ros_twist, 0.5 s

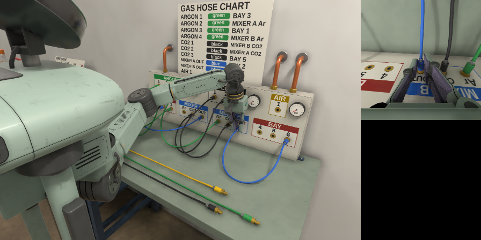R 830 -136 97, 23 -8 -97, -1 100 -8, 15. Base. Camera -8 -458 519, 73 55 -41, 60 -80 -1

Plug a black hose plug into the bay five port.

twist: {linear: {x: -0.011, y: 0.000, z: 0.006}, angular: {x: -0.01, y: 0.01, z: 0.00}}
gripper: {position: 0.026}
cmd_vel: {linear: {x: 0.001, y: 0.000}, angular: {z: 0.000}}
